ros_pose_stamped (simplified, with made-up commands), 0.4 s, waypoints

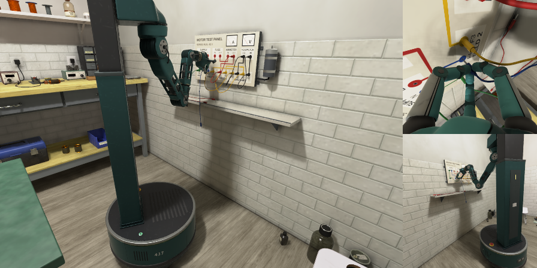R 463 367 1017, 47 64 -61, -78 -1 -62, 6, tips 0 -7 149, 12 7 152, -11 6 152. Base. Camera -40 -1054 1133, 30 88 -37, 95 -32 1
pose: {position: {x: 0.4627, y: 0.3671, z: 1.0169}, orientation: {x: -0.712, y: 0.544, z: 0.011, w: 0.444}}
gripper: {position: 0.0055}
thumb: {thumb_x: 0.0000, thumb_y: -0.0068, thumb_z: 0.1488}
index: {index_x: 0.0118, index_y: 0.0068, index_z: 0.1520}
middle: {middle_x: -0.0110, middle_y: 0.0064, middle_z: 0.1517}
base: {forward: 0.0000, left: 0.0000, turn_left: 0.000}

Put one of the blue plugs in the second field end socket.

pose: {position: {x: 0.4703, y: 0.3706, z: 1.0165}, orientation: {x: -0.714, y: 0.545, z: 0.011, w: 0.439}}
gripper: {position: 0.0000}
thumb: {thumb_x: 0.0000, thumb_y: -0.0055, thumb_z: 0.1477}
index: {index_x: 0.0014, index_y: 0.0012, index_z: 0.1460}
middle: {middle_x: -0.0012, middle_y: 0.0004, middle_z: 0.1465}
